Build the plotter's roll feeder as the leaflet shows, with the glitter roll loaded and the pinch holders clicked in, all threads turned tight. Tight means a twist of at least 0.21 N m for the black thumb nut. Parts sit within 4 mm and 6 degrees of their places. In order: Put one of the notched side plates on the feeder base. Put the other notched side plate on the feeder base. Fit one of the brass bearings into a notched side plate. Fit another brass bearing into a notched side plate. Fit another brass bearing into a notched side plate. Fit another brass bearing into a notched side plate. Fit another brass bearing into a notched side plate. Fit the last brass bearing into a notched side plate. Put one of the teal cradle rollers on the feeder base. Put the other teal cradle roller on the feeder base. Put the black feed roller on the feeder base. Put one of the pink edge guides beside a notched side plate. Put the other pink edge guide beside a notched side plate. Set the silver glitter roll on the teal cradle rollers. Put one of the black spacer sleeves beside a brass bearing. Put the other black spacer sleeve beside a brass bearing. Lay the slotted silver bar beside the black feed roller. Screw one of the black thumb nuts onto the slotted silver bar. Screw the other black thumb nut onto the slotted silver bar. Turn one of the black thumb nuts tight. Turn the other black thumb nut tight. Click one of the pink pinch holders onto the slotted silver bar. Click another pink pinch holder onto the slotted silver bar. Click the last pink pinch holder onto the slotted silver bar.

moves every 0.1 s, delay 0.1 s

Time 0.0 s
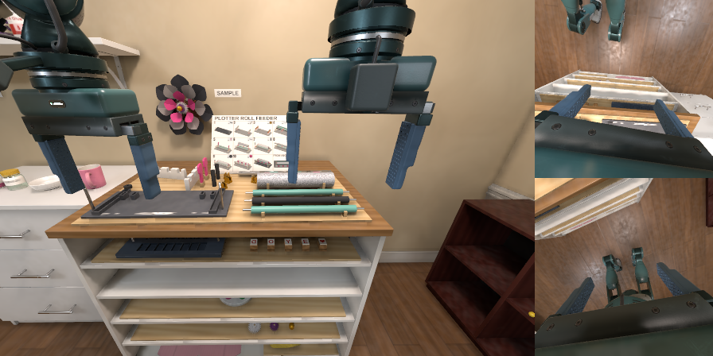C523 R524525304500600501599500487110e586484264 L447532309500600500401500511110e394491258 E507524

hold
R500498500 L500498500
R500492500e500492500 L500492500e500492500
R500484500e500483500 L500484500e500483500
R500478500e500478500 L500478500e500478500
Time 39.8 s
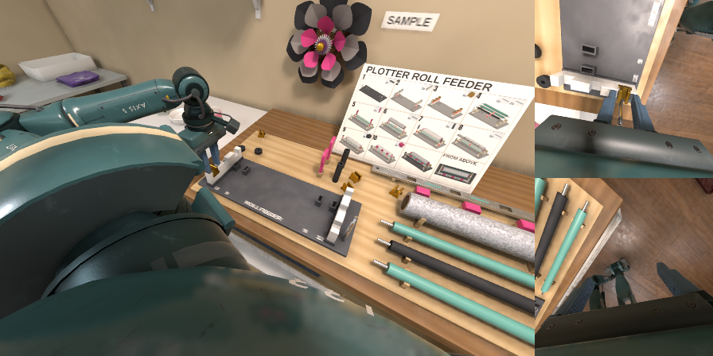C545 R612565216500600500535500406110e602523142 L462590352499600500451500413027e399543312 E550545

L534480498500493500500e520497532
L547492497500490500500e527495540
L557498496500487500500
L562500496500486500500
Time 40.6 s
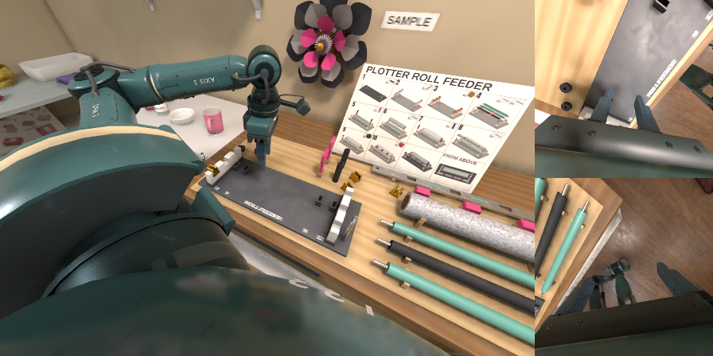C545 R612565216500600500535500406110e602523142 L502582350499600500480500402038e428536343 E550545

L565500495500486499500e562491521
L565500496500486499500e563491515
Re500503500 L565500496500485499500e564490510
L564501496500485499500e562494503
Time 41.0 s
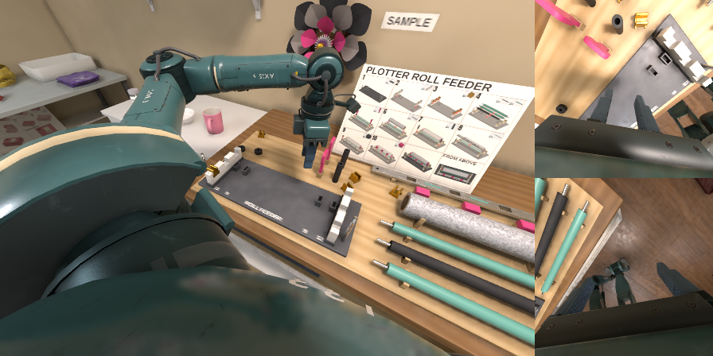C545 R612566216500600500535500406110e602523142 L530582348499600500500500400038e456533353 E550545

L558501497501487499500
L550504498501489499500
L535513499500492499500
L521519500500495499500
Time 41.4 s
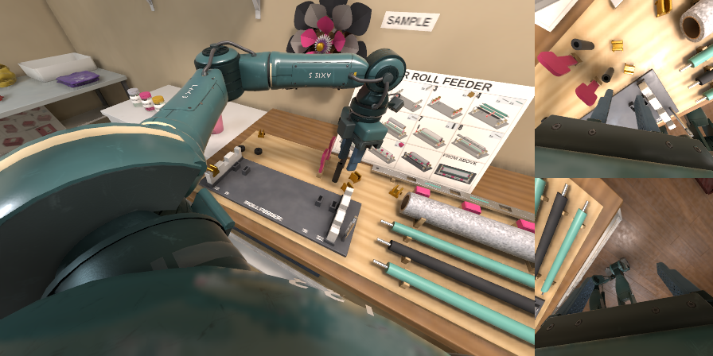C545 R612565216500600500535500406110e602523142 L557583346499600500521500402038e484532353 E550545

L509514501
L503506501
hold
L499500501
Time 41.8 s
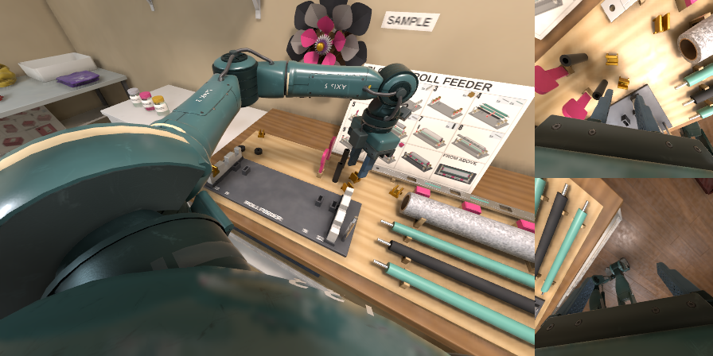C545 R612565216500600500535500406110e602523142 L561588346500600500524500403038e486533352 E550545

hold
hold
hold
L499508500500499500500
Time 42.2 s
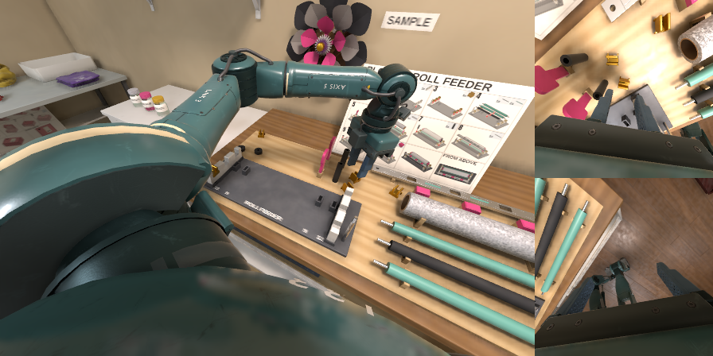C545 R612565216500600500535500406110e602523142 L561588346500600500524500403038e485533352 E550545

L499516500501498500500
L499523501
L499525500
L499526500
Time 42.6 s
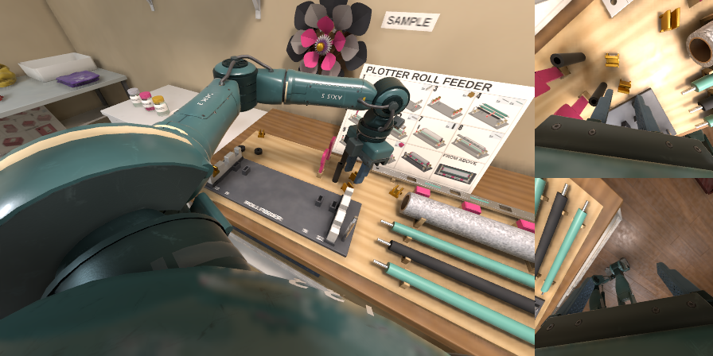C545 R612565216500600500535500406110e602523142 L560597346500600501526501403038e485537353 E550545

L500525500
L501520500
L500513500
L500507500
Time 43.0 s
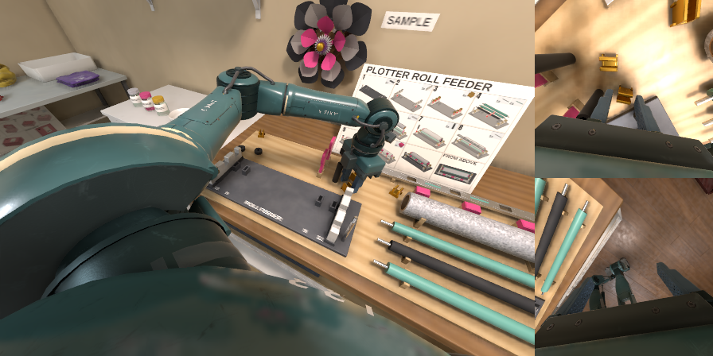C545 R612565216500600500535500406110e602523142 L560605346500600501526501403038e486540353 E550545

hold
hold
L500499500500500500462
hold
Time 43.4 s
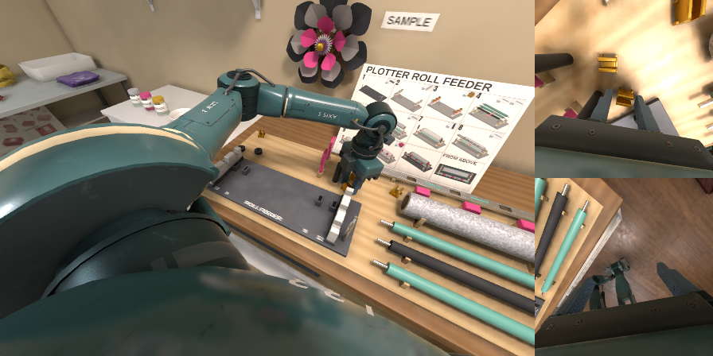C545 R612565216500600500535500406110e602523142 L560606346500600501526501403038e486541352 E550545

L500500500
hold
hold
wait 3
L500494500
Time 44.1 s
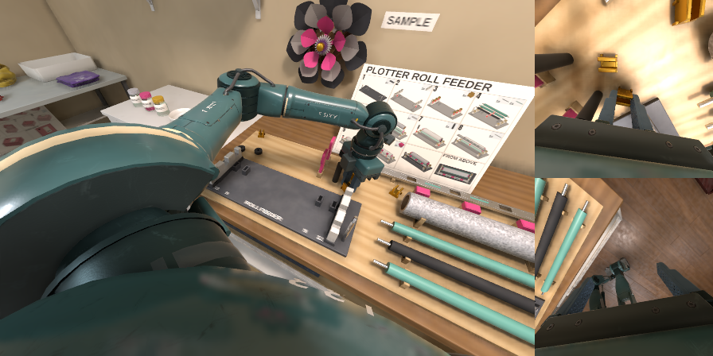C545 R612565216500600500535500406110e602523142 L560606346500600501526501403024e486541353 E550545

L500487500
L500474500
L498465500
L493459502500498500500
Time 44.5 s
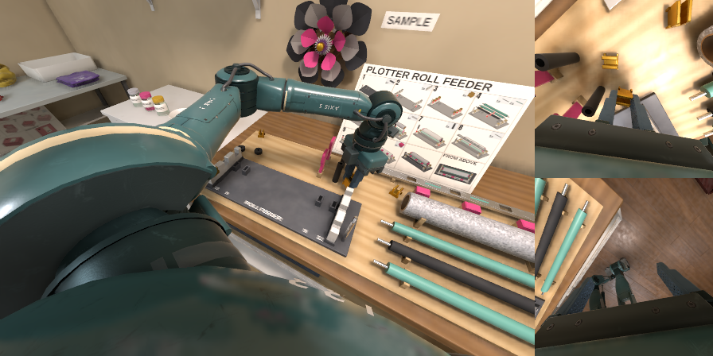C545 R612565216500600500535500406110e602523142 L560598346500600501526501403024e485539353 E550545

L484460503500496501500e485480502
L470468506500493501500
L457480508499490500500
L447490511499487500500
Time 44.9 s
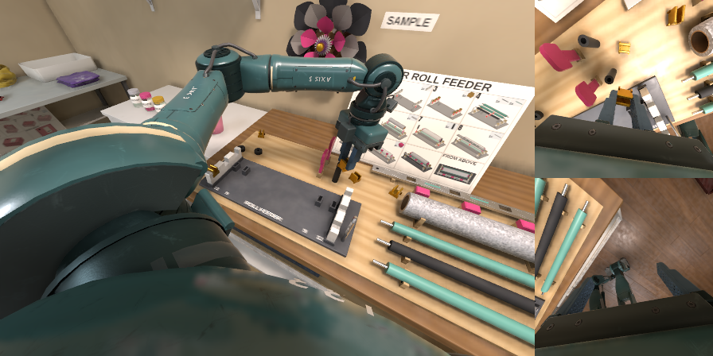C545 R612565216500600500535500406110e602523142 L548583349500600501535501406024e473531354 E550545

L441496512500485500500
L439500512500485501500
L438501512500485501500
L438500513499485501500
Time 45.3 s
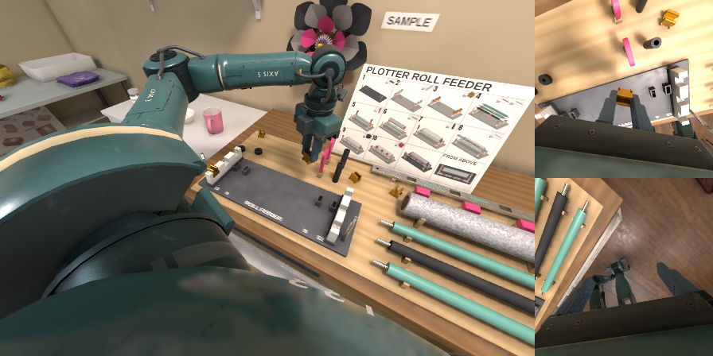C545 R612565216500600500535500406110e602523142 L526582353500600501552501415024e454533353 E550545

L439500513499484500500
L439500513500484500500
L439500512500485501500
L439500512500485501500
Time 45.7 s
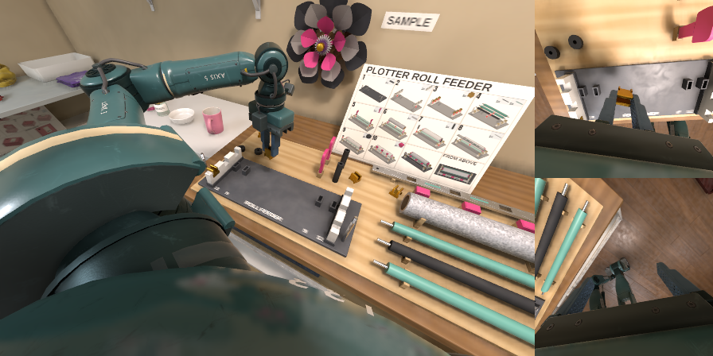C545 R612565216500600500535500406110e602523142 L496582359500600500572500431024e424537340 E550545

L440501512500485501500e458510464
L446503511500487500500e467511467
L454506509500489500500e475509472
L468512507500492501500e482506479
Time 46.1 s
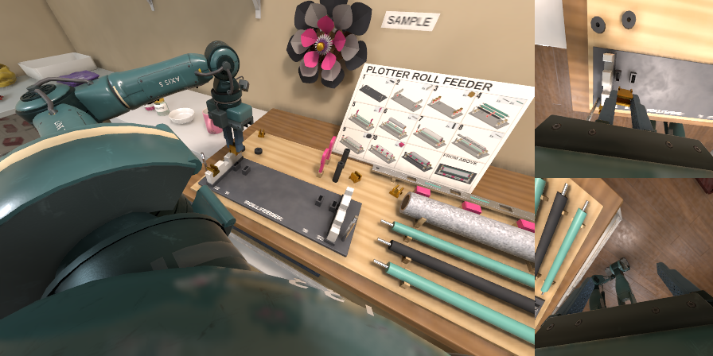C545 R612565216500600500535500406110e602523142 L475582363500600500583500445024e411540329 E550545

L480518504500495501500
L491513502
hold
L500500500
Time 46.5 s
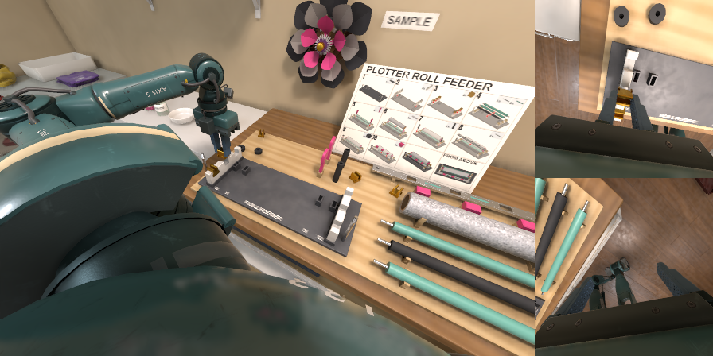C545 R612565216500600500535500406110e602523142 L468588364499600500587501450024e406542323 E550545

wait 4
L500502499500499500500
L500505499501499499500
L500508499
L500509500
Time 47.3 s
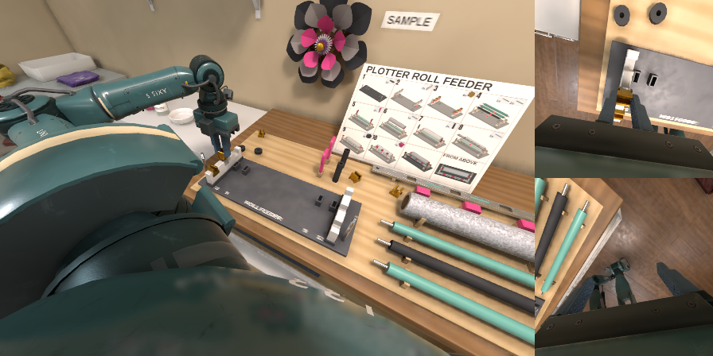C545 R612565216500600500535500406110e602523142 L468589364500600501587501451024e405542322 E550545

L500510500
L500511500
L500509500
L501506500
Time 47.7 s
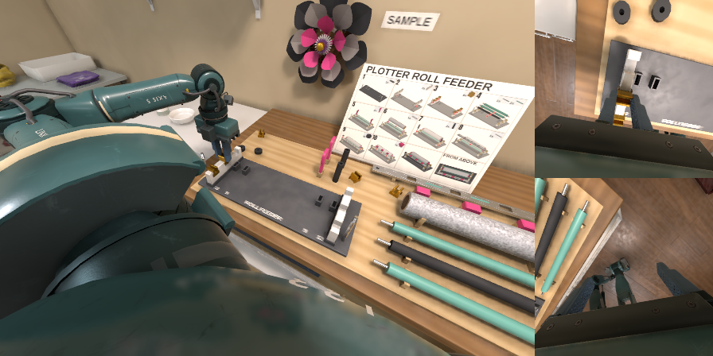C545 R612565216500600500535500406110e602523142 L468593364500600501587501451024e405541321 E550545

L500503500
L500502500
hold
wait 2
L500502500500500500510
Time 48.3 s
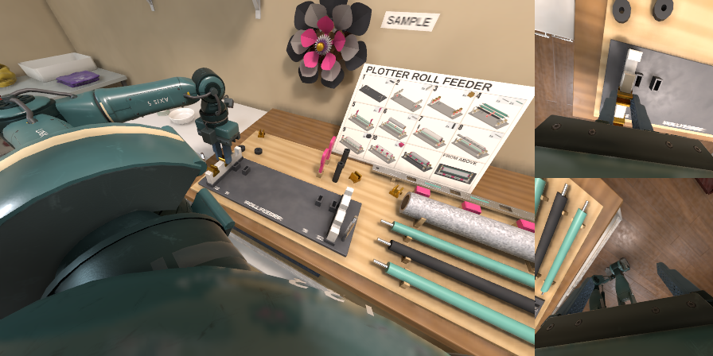C545 R612565216500600500535500406110e602523143 L468594364500600501587501451024e405541322 E550545

L500502500500500500508
hold
hold
hold
hold
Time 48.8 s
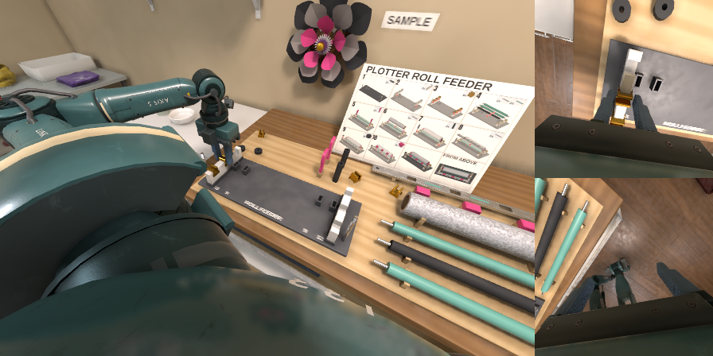C545 R612565216500600500535500406110e602523142 L468595364500600501587501451032e405541321 E550545

L500490500
L501480501
L503483504500503500500
L505492510500507500500
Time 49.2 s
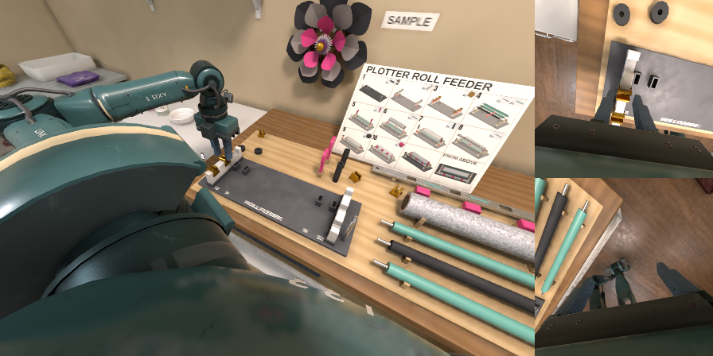C545 R612565216500600500535500406110e602523142 L468590364500600502587501451032e405541322 E550545

L510498522500513500500
L516499533499520501507
L522500544499527501500
L526500551500532500500
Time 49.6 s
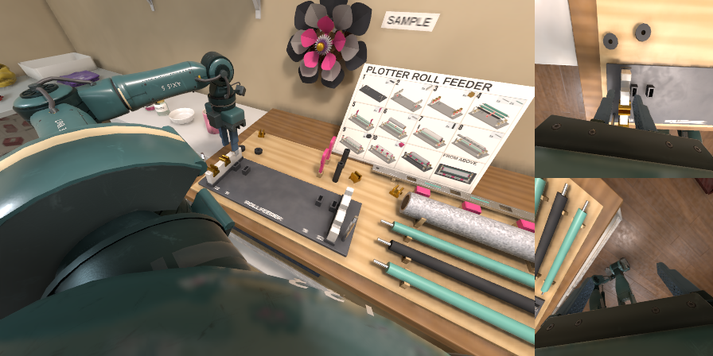C545 R612565216500600500535500406110e602523142 L473589375499600500573501432036e411540329 E550545

L527500554500535500500
L527500555500536500500
L527501555501535500500e552492528
L526503554501534500500e555492525
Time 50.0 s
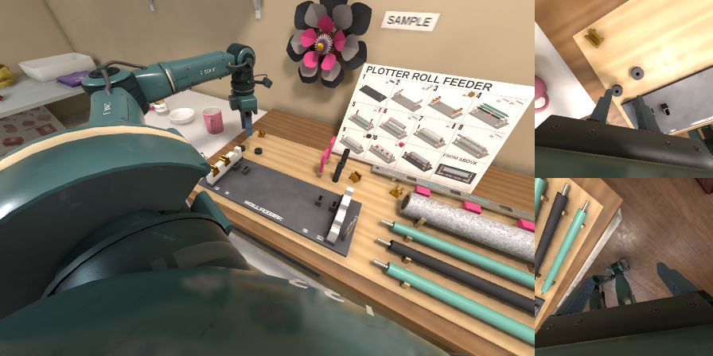C545 R612565216500600500535500406110e602523142 L486589401499600499524499403039e434537347 E550545

L523511548501530500500
L520521539501526501500
L513522528502518501500
L507518517501510500500
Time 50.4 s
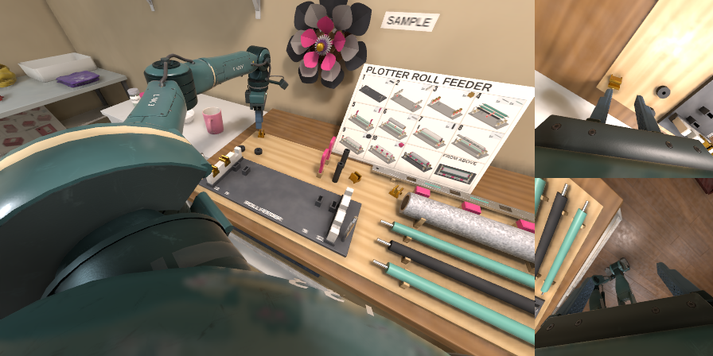C545 R612565216500600500535500406110e602523142 L494595416498600499489499401039e452537353 E550545

L503510508501505500500
L501504503
hold
hold
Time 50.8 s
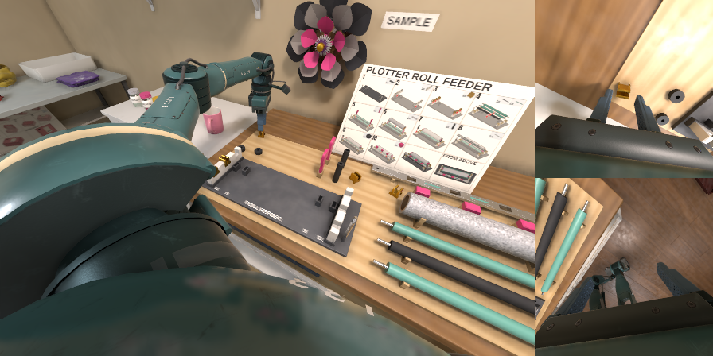C545 R612565216500600500535500406110e602523142 L495599420498600500482500402039e459539354 E550545

L500500500
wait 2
L499508501500499499500
L499515501500498499500
L499518501
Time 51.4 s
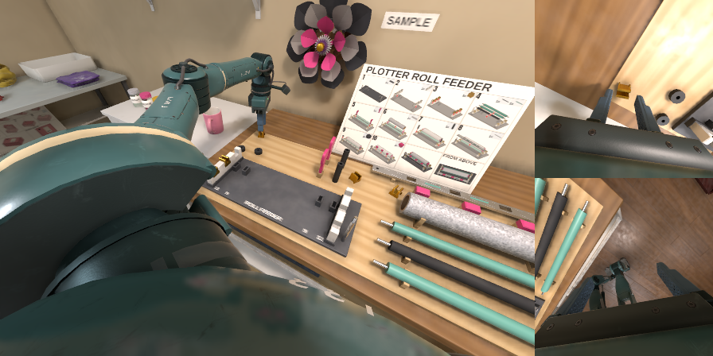C545 R612565216500600500535500406110e602523142 L495600420499600500483500401039e459539354 E550545

L499516501
hold
L500503500
hold
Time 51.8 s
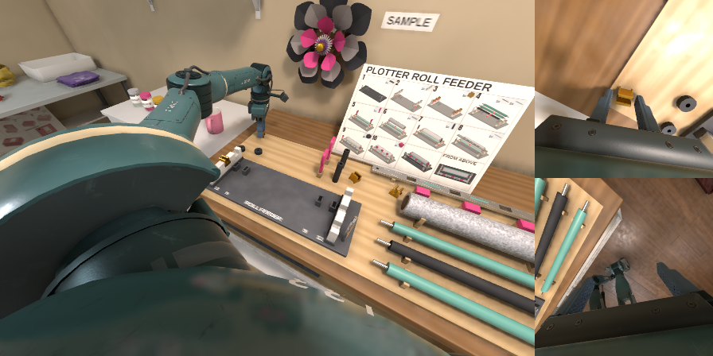C545 R612565216500600500535500406110e602523142 L494606420499600500484500401039e460542354 E550545

L500500500500500500461
L500500500
hold
hold
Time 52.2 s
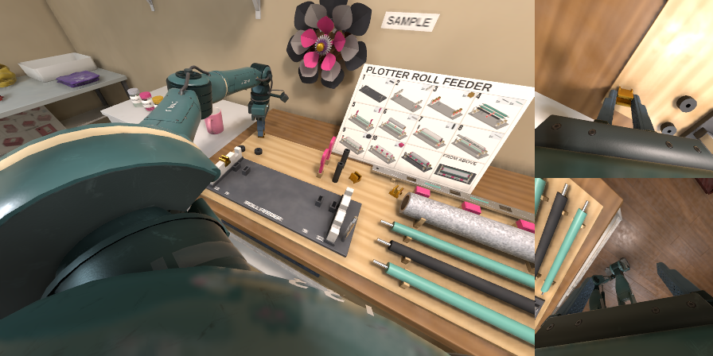C545 R612565216500600500535500406110e602523142 L494606420499600500484500401024e460542354 E550545

hold
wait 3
L500495500
L500488499500499500500
L497477494500495500500
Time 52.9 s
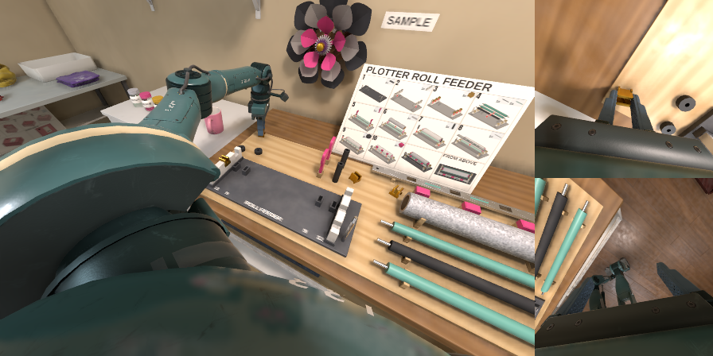C545 R612565216500600500535500406110e602523142 L494605420499600500484500401024e460541354 E550545

L494468487500490500500
L488463476500482500500
L484464466499474500500
L479473456499466500500
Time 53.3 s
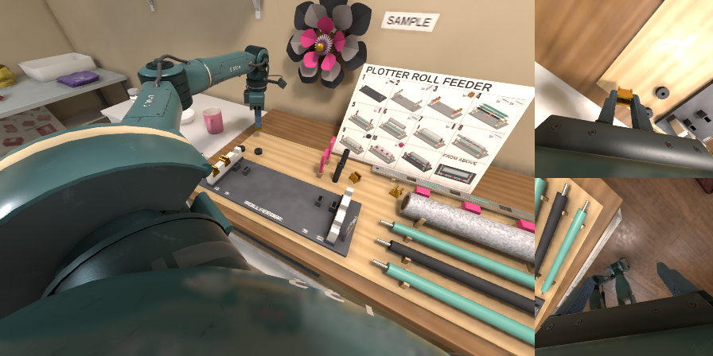C545 R612565216500600500535500406110e602523142 L491591413499600501504501400024e450537352 E550545

L477484449500460500500
L475493445500458500500
L476498446499458500500
L479500453498463500500
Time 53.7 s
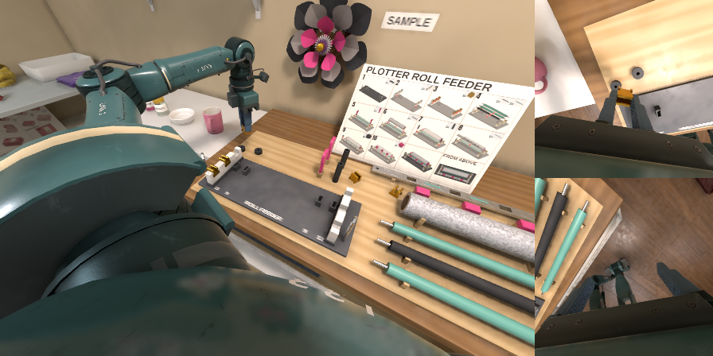C545 R612565216500600500535500406110e602523142 L481585391499600502558502418024e428537343 E550545

L482502461498469500500
L488506472499478500500e481506482
L493510483499487500500e488506488
L497508492499494500500e495503494
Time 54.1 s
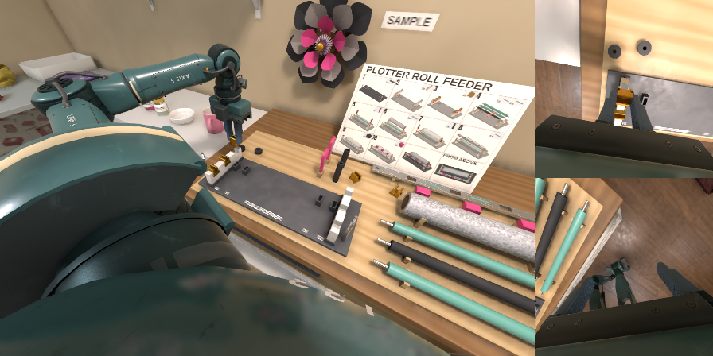C545 R612565216500600500535500406110e603523143 L475586377499600501585501448024e415539333 E550545

Le498500498
hold
L500500500500500500500
hold
hold
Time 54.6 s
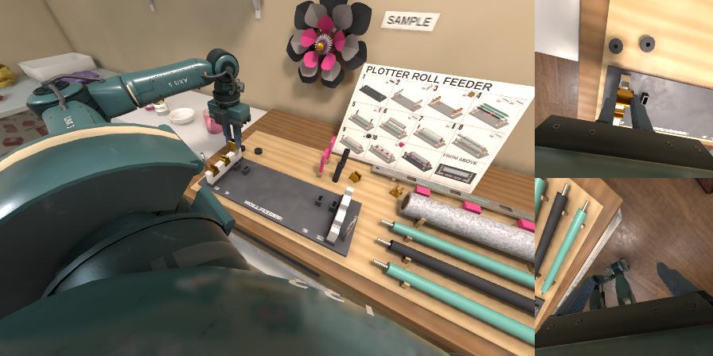C545 R612565216500600500535500406110e602523142 L474588375499600500587501450024e414540332 E550545

hold
L499503500
L499505500
L499507500501499500500
L500508500
L500510500
